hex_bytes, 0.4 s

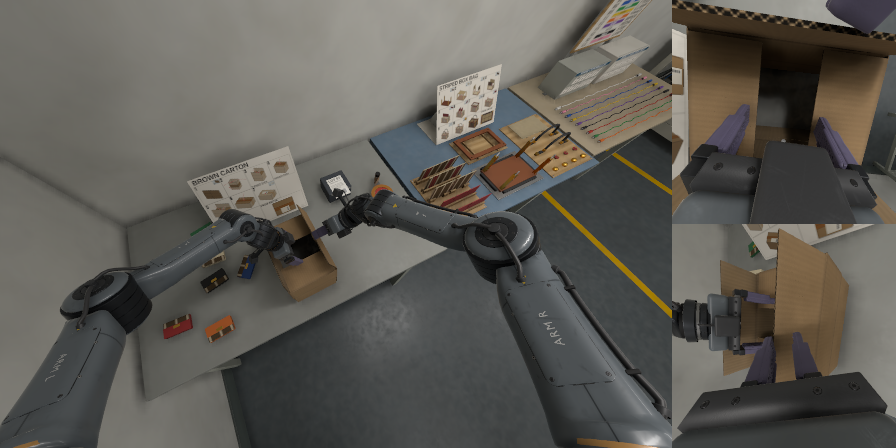R -55 750 347, -68 73 -3, 58 57 58, 26. L -154 828 317, 31 94 14, 41 0 -91, 94. Base. Head 0 63. Camera 1033, 0 89 45, 100 0 0

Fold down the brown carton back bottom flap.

755774A767F980D804B85800800800800800800000800800800800800
